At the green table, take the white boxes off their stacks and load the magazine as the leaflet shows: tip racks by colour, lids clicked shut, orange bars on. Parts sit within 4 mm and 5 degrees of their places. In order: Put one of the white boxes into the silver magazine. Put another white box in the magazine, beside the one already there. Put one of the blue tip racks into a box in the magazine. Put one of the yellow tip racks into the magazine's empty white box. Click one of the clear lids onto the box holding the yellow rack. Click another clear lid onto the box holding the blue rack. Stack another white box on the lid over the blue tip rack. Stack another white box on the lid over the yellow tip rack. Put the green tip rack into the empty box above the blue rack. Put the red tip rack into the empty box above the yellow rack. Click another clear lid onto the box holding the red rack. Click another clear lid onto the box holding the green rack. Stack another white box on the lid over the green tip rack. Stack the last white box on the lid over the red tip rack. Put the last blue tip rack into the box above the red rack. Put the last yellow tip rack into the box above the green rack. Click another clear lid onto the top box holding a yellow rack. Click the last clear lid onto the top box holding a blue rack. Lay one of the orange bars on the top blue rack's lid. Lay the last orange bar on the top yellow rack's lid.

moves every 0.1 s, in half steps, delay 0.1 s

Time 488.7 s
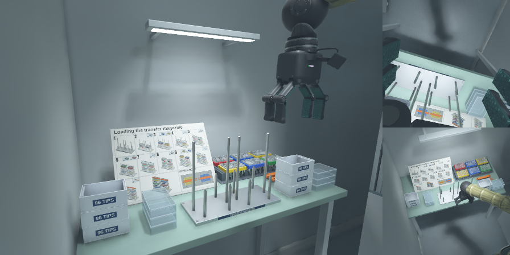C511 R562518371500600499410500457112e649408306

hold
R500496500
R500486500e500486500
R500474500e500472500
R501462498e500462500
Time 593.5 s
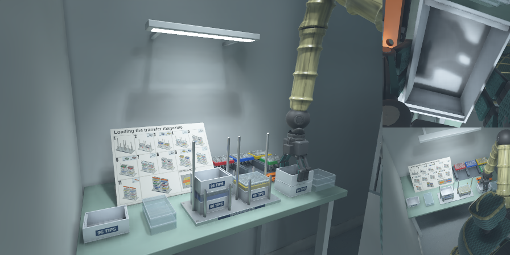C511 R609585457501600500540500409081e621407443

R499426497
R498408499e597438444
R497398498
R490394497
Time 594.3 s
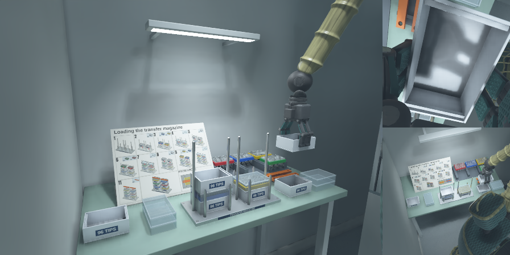C511 R605545455501600501540501408081e656384415

R443410482e423434410
R428420476e409440415
R417432471e422458432
R411450470500500500500
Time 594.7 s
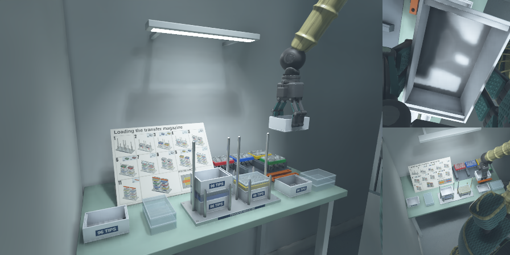C511 R592527451501600501540500408081e640372397

R405468471
R399486470
R398502467
R411522470
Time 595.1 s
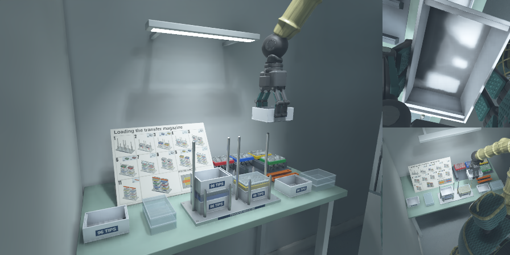C511 R572521445502600501540500408081e625370393

R430534477
R461536488
R487530495
R498518496
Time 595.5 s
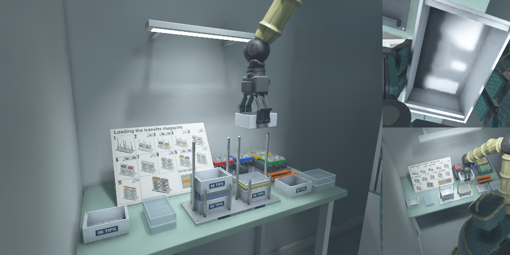C511 R559527441502600501540500408081e615373397

hold
hold
hold
R499510502
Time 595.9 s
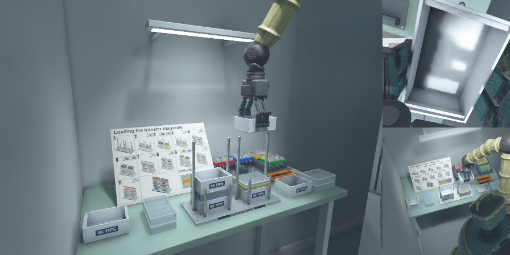C511 R559529440501600501540500408081e614373397

R501520503
R501530503
R500538500
R501556498
